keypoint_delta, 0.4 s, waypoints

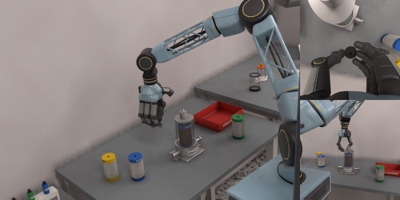R -64 802 1518, 2 100 -1, -53 0 -85, 31, tips 0 -26 176, 30 20 177, 0 29 179, -30 20 176. Camera 966, -5 42 91, 99 11 0

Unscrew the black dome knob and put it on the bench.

R458557511506499469492499531t500508498i500500500m500488497r500500500
